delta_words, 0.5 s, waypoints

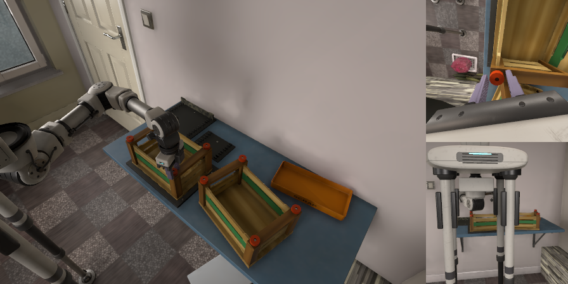R -139 713 569, 0 100 0, 37 0 93, 38. Base. Camera 873, 0 70 71, 100 -1 0

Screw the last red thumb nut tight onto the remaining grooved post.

R left 2 up 1 ccw 60 B500500500
